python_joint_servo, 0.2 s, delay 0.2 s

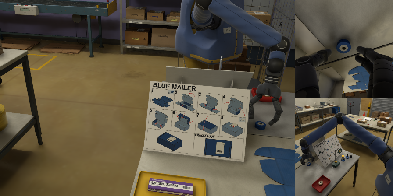R joints -54 137 34 90 -64 7 111, 858 -563 811, 15 -27 -95, 94 33 5, 73, tips 0 -48 177, 15 47 178, -15 47 178. Torso joints 500. Base. Camera 1492 -1711 1529, -72 52 -47, 57 82 2
arm.servo_j([-0.949, 2.393, 0.595, 1.570, -1.118, 0.127, 1.939])
arm.gripper.move(0.073)
arm.move_thumb(0.000, -0.048, 0.177)
arm.move_index(0.015, 0.047, 0.178)
arm.move_middle(-0.015, 0.047, 0.178)
torso.move(0.500)
base.move(0.000, 0.000, 0.000)

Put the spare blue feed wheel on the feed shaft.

arm.servo_j([-0.980, 2.390, 0.591, 1.578, -1.090, 0.102, 1.956])
arm.gripper.move(0.035)
arm.move_thumb(0.000, -0.028, 0.177)
arm.move_index(0.015, 0.026, 0.178)
arm.move_middle(-0.015, 0.027, 0.178)
